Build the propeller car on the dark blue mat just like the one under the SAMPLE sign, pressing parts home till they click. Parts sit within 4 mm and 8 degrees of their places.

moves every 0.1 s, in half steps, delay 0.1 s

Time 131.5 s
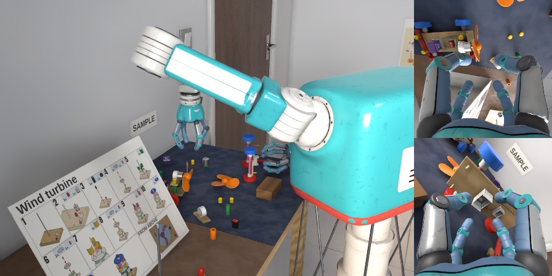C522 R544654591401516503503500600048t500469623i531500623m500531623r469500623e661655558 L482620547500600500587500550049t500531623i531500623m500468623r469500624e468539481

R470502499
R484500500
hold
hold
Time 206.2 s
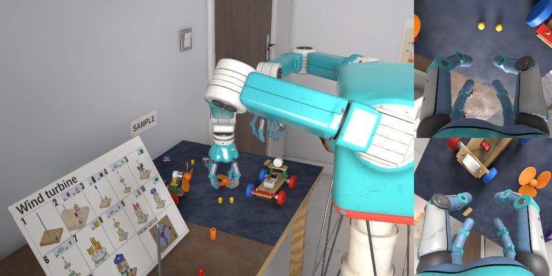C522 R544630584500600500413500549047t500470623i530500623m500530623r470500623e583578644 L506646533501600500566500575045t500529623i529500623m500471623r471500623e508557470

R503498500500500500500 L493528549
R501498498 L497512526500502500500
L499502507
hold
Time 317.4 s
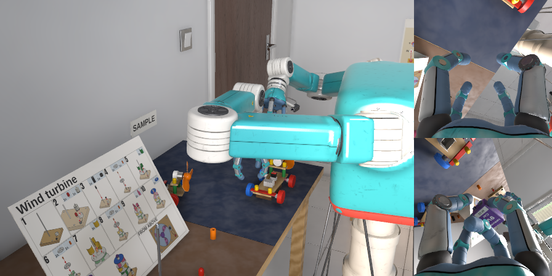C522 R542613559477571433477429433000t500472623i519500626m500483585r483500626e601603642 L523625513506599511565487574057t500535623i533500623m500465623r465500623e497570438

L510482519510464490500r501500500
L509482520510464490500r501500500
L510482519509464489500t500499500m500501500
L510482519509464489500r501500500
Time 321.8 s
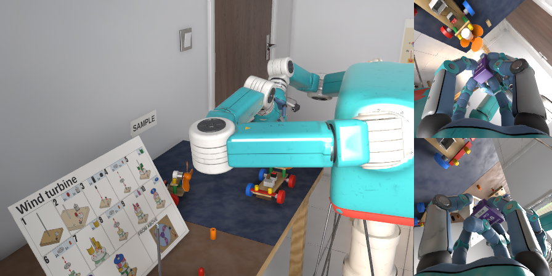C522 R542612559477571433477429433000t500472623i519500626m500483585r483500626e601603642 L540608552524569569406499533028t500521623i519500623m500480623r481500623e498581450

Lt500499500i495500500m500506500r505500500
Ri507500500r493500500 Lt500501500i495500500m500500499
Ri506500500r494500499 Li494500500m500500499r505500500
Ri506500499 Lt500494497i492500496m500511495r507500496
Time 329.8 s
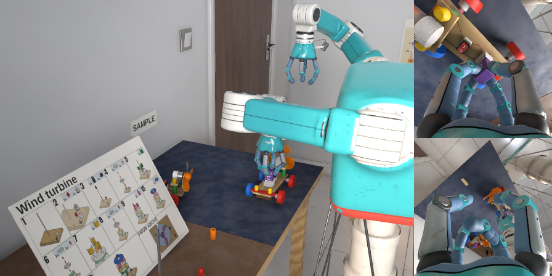C522 R573587601499600500467500406000t500472623i528500623m500483585r472500623e623558648 L543648555501600499589499454020t500517622i512500622m500485622r488500622e515577491

L503530500
L503532500i462500463m500540464r537500465
L501532498
hold
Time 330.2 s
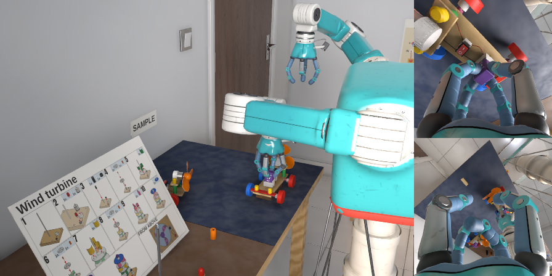C522 R574586601499600500467500406000t500472623i528500623m500483585r472500623e623558648 L543650555501600500589499454019t500517621i512500622m500485622r488500621e515578491

hold
hold
hold
L501520498
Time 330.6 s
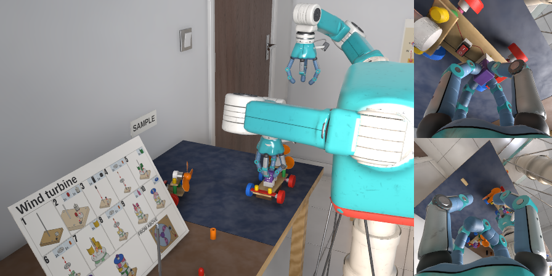C522 R574587601499600500467500406000t500472623i528500623m500483585r472500623e623558648 L543650555501600500589499454019t500517622i512500622m500485622r488500621e515578491

L501508498
L503498500
L503488500
L503488500
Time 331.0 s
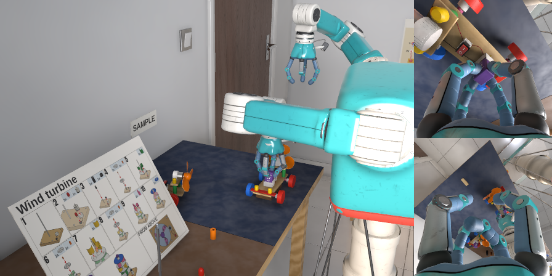C522 R573587601500600500467500406000t500472623i528500623m500483585r472500623e623558648 L543650555501600499589499454019t500517622i512500622m500485622r488500621e515578491

hold
hold
hold
hold
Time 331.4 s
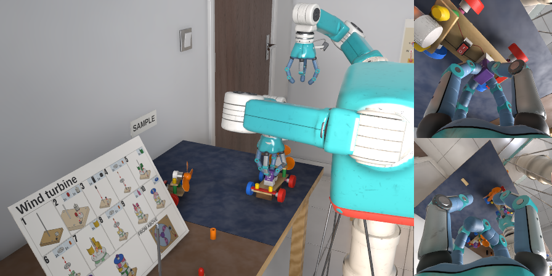C522 R573587601499600500467500406000t500472623i528500623m500483585r472500623e623558647 L544649555501600499589498454020t500518622i512500622m500485622r488500621e515577491

L501500498
L503506500
hold
hold
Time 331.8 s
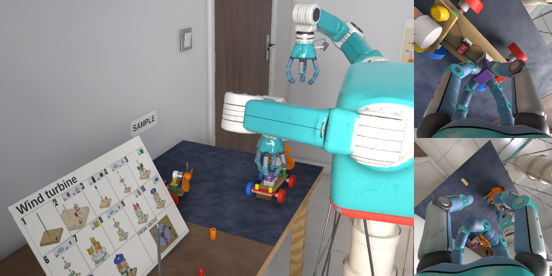C522 R573587601500600500467500406000t500472623i528500623m500483585r472500623e623558648 L544649555501600499589499454020t500518622i512500622m500485622r488500621e515577491

hold
L503500500t500482490i475500483m500526484r524500484
L503500500500502500500t500498499i497500499m500503499r503500499
Lt500501500i501500500m500499500r499500500
L503500500500500500500t500502500i502500500m500498500r498500500
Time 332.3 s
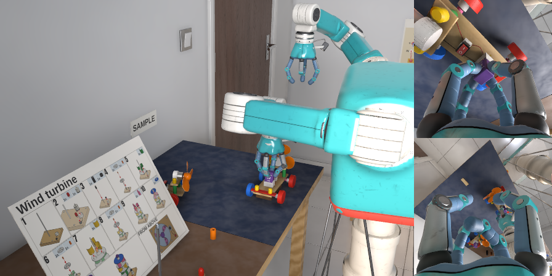C522 R573587601500600500467500406000t500472623i528500623m500483585r472500623e623558648 L544650555501600499588499453021t500518622i512500623m500484623r487500622e515577491

L503500500t500503499i503500499m500498499r498500499
L503494500t500507500i510500500m500492500r491500500
L501474498t500517501i521500500m500482500r479500500
L500454490i520500500m500482500r479500501
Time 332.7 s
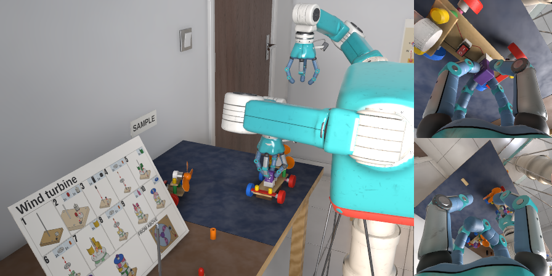C522 R573587601500600500467500406000t500472623i528500623m500483585r472500623e623558648 L544650555501600499588499453029t500523622i516500622m500480622r483500622e516577491

L498454462t500509501i514500500m500488500r486500501
L493462432
L490470414
L492474408
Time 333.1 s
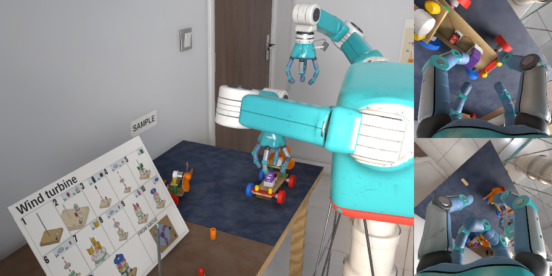C522 R573587601500600500467500406000t500472623i528500623m500483585r472500623e623558648 L543641548501600500588499453059t500537623i535500623m500464623r464500623e510571485

L494478407
L492478406
L491478407e474472422
L491476407e478472417
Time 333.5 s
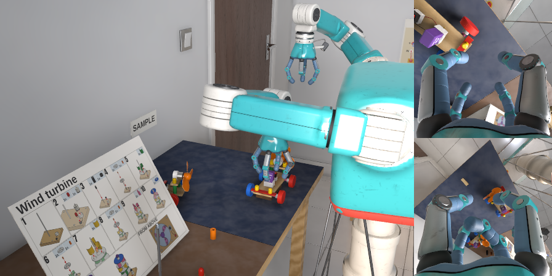C522 R573587601500600500467500406000t500472623i528500623m500483585r472500623e623558648 L541636528501600500588499453060t500537623i536500623m500464623r464500623e502567468

L492478408499500502500
L493480414
L494482428
L495486447500500500500
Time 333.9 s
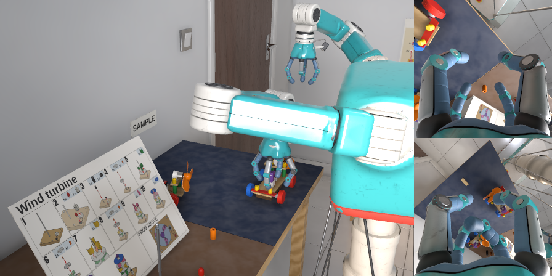C522 R573587601500600500467500406000t500472623i528500623m500483585r472500623e623558648 L539632508500600500588500453060t500537623i536500623m500464623r464500623e498562450

L497492472
hold
L503496500
hold
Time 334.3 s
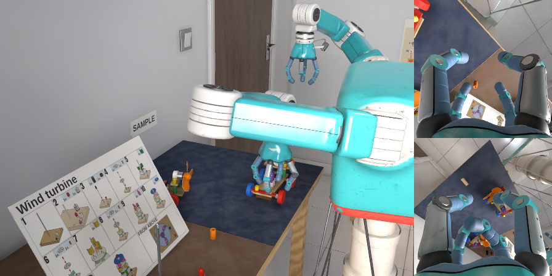C522 R573587601500600500467500406000t500472623i528500623m500483585r472500623e623558648 L538630501500600500588500453060t500537623i536500623m500464623r464500623e498560443

hold
hold
hold
hold
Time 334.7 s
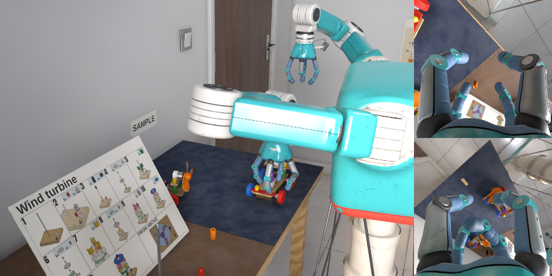C522 R573587601500600500467500406000t500472623i528500623m500483585r472500623e623558648 L538630501500600500588500453060t500537623i536500623m500464623r464500623e498560443

hold
hold
hold
hold
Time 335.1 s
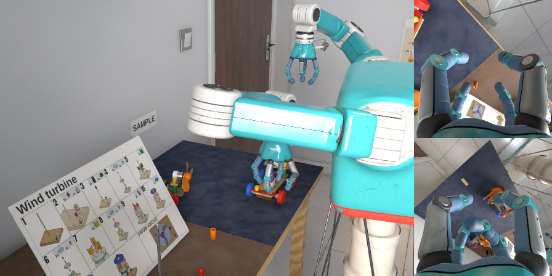C522 R573587601500600500467500406000t500472623i528500623m500483585r472500623e623558648 L538630501500600500588500453060t500537623i536500623m500464623r464500623e498560443

hold
hold
hold
hold
hold
hold
hold
hold
hold
hold
L500498500
done
